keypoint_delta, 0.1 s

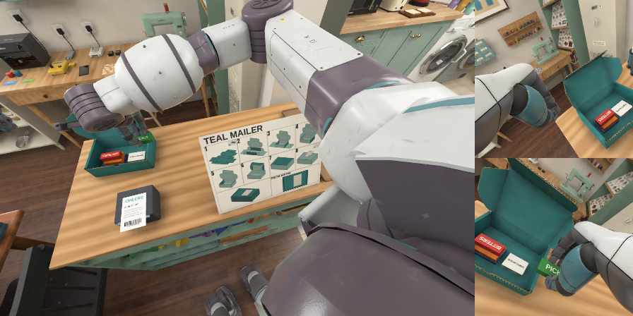R -362 486 419, 1 100 -1, -20 1 98, 24, tips 21 34 153, 30 79 154, 6 79 154. L -673 366 361, 18 97 16, -4 17 -98, 0, tips 15 -53 152, 26 -61 154, 9 -56 78. Base. Head -36 56. Camera 647, 0 83 56, 100 0 0

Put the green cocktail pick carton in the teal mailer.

R450516495495500515501500486t501517495i500488497m500494498 L500500500499500500499500500t511467485i507531483m500500500 B500500500
